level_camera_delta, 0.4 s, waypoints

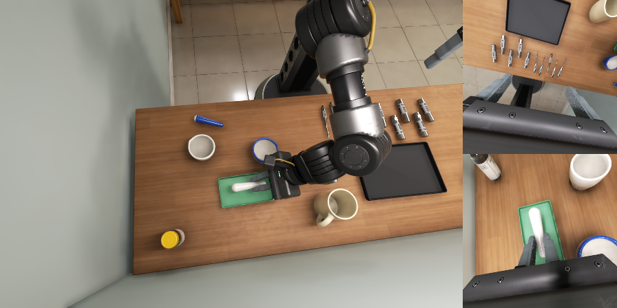R 101 590 106, -55 83 -9, -15 0 99, 17. L 493 336 327, 0 100 0, -99 0 -12, 110. Camera 647, 5 95 31, 100 -5 0

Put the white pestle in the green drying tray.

R497523497500500500483 L500500500
